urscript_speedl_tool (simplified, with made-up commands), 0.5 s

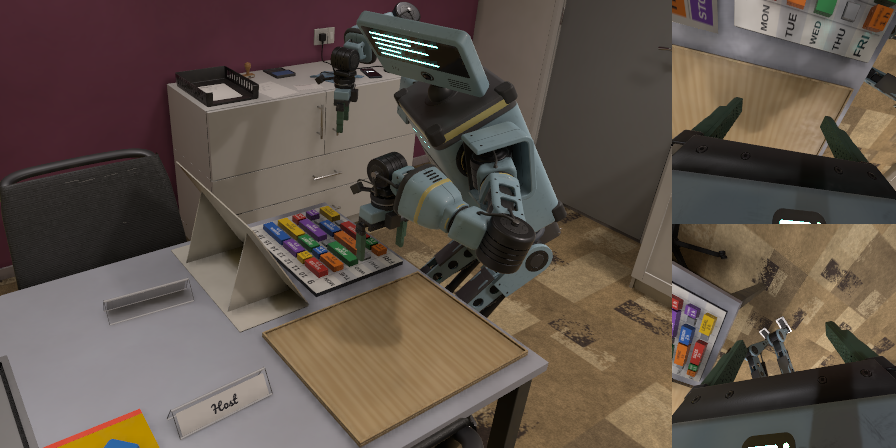R 49 715 1925, 1 100 -1, 17 1 99, 110. L 137 785 1264, 0 100 0, 82 0 57, 110. Base. Camera 945, 2 50 87, 100 -4 0

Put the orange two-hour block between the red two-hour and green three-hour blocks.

right: speedl(in_tool([0.000, 0.000, 0.000, 0.00, 0.00, 0.00]), a=5)
right: rq_move(0)
left: speedl(in_tool([-0.027, 0.003, -0.012, 0.00, 0.00, 0.00]), a=5)
left: rq_move(0)
set_base([0.000, 0.000, 0.000])
